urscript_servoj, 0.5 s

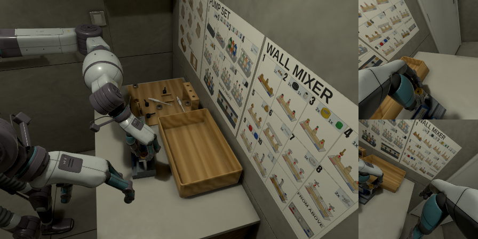R joints 61 61 -17 125 61 -99 38, 613 -354 1210, 1 0 -100, 100 0 1, 119, tips 21 -14 152, 30 130 154, 6 130 154. L joints 100 26 -89 104 50 -72 63, 705 -98 1027, -2 1 -100, -93 35 2, 18, tips 23 -39 153, 34 -77 154, 9 -77 155. Torso joints 515. Camera 765 -637 1711, 10 72 -69, 99 -11 2
servoj([1.0681, 1.0574, -0.2916, 2.1757, 1.0560, -1.7220, 0.6684]) # right
rq_move(0) # right
set_thumb([0.021, -0.014, 0.152]) # right
set_index([0.030, 0.130, 0.154]) # right
set_middle([0.006, 0.130, 0.154]) # right
servoj([1.7431, 0.4464, -1.5556, 1.8208, 0.8803, -1.2488, 1.1059]) # left
rq_move(216) # left
set_thumb([0.023, -0.039, 0.153]) # left
set_index([0.034, -0.077, 0.154]) # left
set_middle([0.009, -0.077, 0.155]) # left
set_torso([0.515])

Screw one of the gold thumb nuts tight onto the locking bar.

servoj([1.0703, 1.0585, -0.2904, 2.1760, 1.0579, -1.7239, 0.6679]) # right
set_middle([0.006, 0.130, 0.155]) # right
servoj([1.7418, 0.4928, -1.5430, 1.7983, 1.0137, -1.0634, 0.7825]) # left
rq_move(221) # left
set_index([0.033, -0.077, 0.154]) # left
set_middle([0.010, -0.077, 0.155]) # left
